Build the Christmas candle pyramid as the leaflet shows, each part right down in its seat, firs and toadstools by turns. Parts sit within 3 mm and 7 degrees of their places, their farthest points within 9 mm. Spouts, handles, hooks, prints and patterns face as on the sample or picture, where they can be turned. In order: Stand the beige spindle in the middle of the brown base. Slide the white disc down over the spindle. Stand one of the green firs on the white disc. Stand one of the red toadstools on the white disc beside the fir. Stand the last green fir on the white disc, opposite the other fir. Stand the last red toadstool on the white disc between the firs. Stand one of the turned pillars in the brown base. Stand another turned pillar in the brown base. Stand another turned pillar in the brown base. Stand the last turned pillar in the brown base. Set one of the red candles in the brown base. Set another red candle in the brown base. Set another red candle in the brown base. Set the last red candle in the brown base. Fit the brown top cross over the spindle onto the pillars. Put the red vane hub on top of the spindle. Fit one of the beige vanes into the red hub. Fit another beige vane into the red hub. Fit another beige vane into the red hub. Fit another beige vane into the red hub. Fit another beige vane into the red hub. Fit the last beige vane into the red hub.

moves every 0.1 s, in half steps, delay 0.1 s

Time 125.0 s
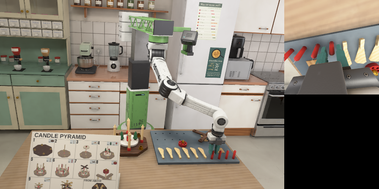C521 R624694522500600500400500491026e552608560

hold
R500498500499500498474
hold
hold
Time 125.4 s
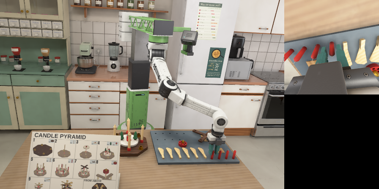C521 R624694522501600500400501491026e551608560

hold
hold
hold
hold
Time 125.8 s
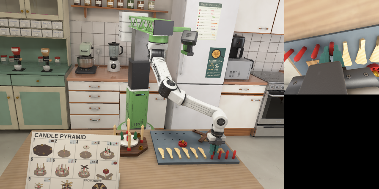C521 R624694522501600500400501491012e551608560

hold
R500498500
R500486500
R498470501
R496446500
R489424502e471456482
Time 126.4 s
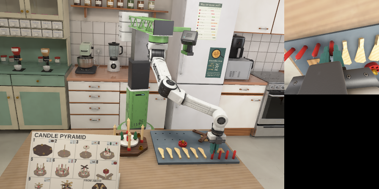C521 R624691522501600500400501491012e550607559

R470412504
R446416506501500502500
R421436507501502502500
R404456510e400474498
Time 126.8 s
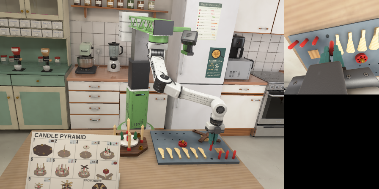C521 R618674523501600499400501491012e540598556

R396472512e393476507
R392478514503502501500e395482515
R392482514e397488523
R393482511500502500500e401488528
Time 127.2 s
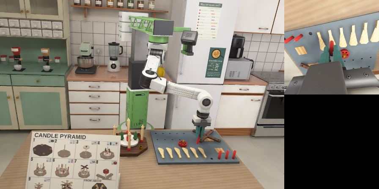C521 R593667526500600500400500492012e512592558

R393482511500502500500e405486532
R392482514e407484538
R393482516501502502500e410482543
R393482516e413480549
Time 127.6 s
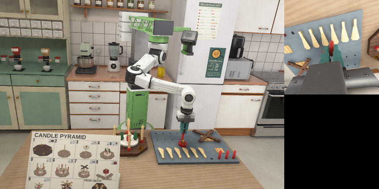C521 R570663528501600500400501494012e491589566

R393484516500502500500e417480553
R393484516e420480558
R394484518500502500500e425480562
R394484518501504502500
